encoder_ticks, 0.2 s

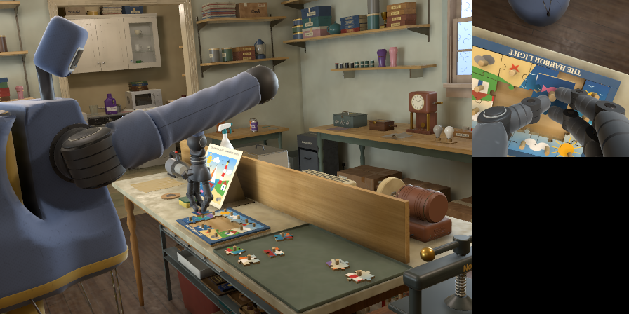R joints 105 5 -107 104 -71 12 95, 638 165 97, -2 0 -100, -6 100 1, 0, tips 0 -11 175, 15 16 178, -15 7 176. Torso joints 642. Base. Camera -372 -1386 656, 60 78 -20, 78 -62 -8
3240,2104,835,3227,1235,2179,3131,0,0,-11,175,15,16,178,-15,7,176,642,0,0,2048

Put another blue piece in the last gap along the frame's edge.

3218,2072,829,3197,1245,2161,3146,0,0,-10,175,15,13,177,-15,7,177,641,0,0,2048
